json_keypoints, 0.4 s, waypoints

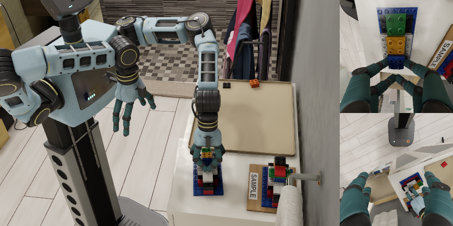R 338 -85 285, 0 0 -100, 0 100 0, 112, tips 19 -66 131, 19 66 131, -19 66 131, -19 -66 131. L 526 0 96, 9 -22 -97, 86 51 -3, 24, tips 19 20 129, 19 -21 130, -19 -6 129, -19 3 129. Base. Camera 984 -759 1062, -47 61 -64, 83 55 -8
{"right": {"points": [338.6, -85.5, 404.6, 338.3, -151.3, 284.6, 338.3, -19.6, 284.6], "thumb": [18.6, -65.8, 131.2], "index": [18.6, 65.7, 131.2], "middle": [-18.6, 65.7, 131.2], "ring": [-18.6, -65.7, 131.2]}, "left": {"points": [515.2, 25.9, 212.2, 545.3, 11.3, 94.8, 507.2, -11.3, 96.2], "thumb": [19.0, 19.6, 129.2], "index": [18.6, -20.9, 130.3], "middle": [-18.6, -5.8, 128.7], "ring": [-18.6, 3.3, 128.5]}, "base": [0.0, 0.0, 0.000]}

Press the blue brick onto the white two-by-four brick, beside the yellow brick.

{"right": {"points": [338.4, -85.5, 404.6, 338.3, -151.4, 284.6, 338.3, -19.7, 284.6]}, "left": {"points": [514.3, 26.3, 208.1, 538.0, 8.0, 91.0, 512.6, -7.1, 91.9], "thumb": [18.9, -9.5, 115.1], "index": [18.6, 25.0, 98.3], "middle": [-18.6, 32.0, 95.7], "ring": [-18.6, -33.5, 94.9]}}
